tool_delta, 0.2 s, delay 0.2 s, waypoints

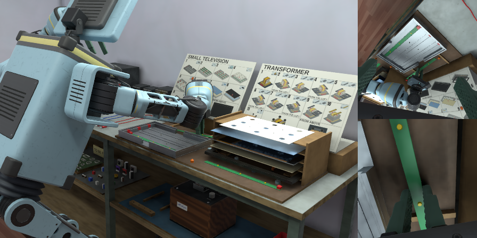R 109 524 1613, 5 100 -3, 61 -1 79, 17. L -349 180 1679, 44 88 -19, 24 9 97, 110. Base. Camera 1353, 1 28 96, 100 -3 0

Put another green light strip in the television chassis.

R507467462499501477492 L500500499500500500500 B500500500
